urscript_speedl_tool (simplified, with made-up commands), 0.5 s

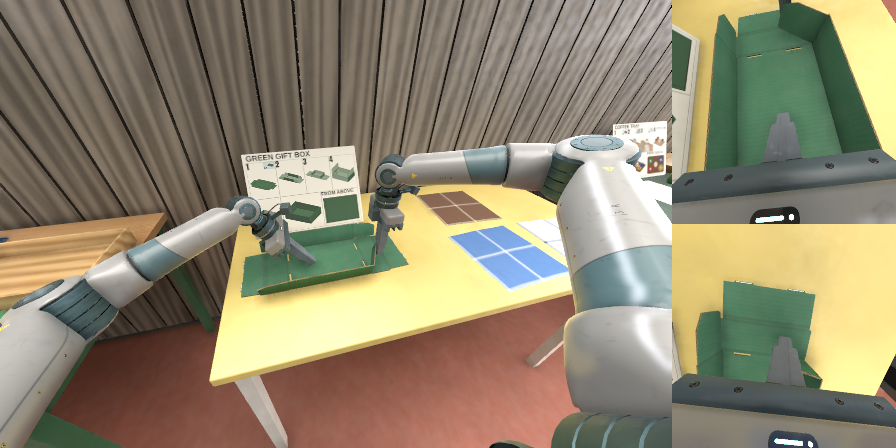R 137 473 532, -1 100 0, 24 0 -97, 0. L -81 500 513, 59 80 14, 23 0 -97, 0. Base. Head -17 35. Camera 520, 0 58 82, 100 0 0

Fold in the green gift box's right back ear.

right: speedl(in_tool([0.023, -0.122, -0.072, 0.00, 0.00, 0.00]), a=5)
right: rq_move(255)
left: speedl(in_tool([0.001, 0.000, 0.000, 0.00, 0.00, 0.00]), a=5)
left: rq_move(255)
set_base([0.000, 0.000, 0.000])
set_head([0.00, 0.00])
